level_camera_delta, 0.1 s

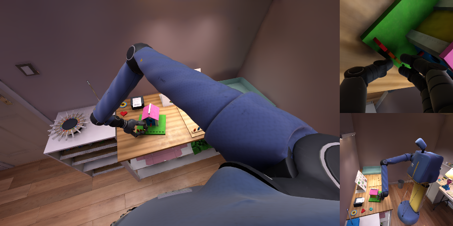R -207 844 522, 55 80 24, 53 -55 65, 12, tips 0 -18 176, 15 17 178, -15 16 178. Base. Head -22 50. Camera 906, 0 77 64, 100 0 0

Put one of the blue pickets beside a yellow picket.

R500500500500500500501t500500500i500501500m500501500
